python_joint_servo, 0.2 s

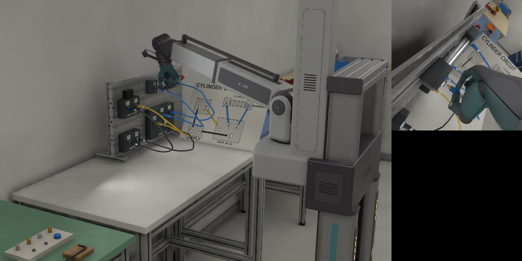R joints 17 102 238 -17 -96 71, 735 -247 274, 1 34 -94, -1 -94 -34, 0, tips 19 37 104, 21 57 104, 7 32 70, -8 28 64, -17 31 56. Torso joints 697. Base. Camera -571 1953 809, 44 -85 -27, -89 -46 0
arm.servo_j([0.303, 1.785, 0.238, -0.289, -1.683, 1.233])
arm.gripper.move(0.000)
arm.move_thumb(0.019, 0.037, 0.104)
arm.move_index(0.021, 0.057, 0.104)
arm.move_middle(0.007, 0.032, 0.070)
arm.move_ring(-0.008, 0.028, 0.064)
arm.move_little(-0.017, 0.031, 0.056)
torso.move(0.697)
base.move(0.000, 0.000, 0.000)

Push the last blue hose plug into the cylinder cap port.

arm.servo_j([0.301, 1.784, 0.241, -0.289, -1.683, 1.235])
arm.move_thumb(0.020, 0.045, 0.099)
arm.move_index(0.021, 0.049, 0.100)
arm.move_ring(-0.008, 0.029, 0.062)
arm.move_little(-0.017, 0.032, 0.057)
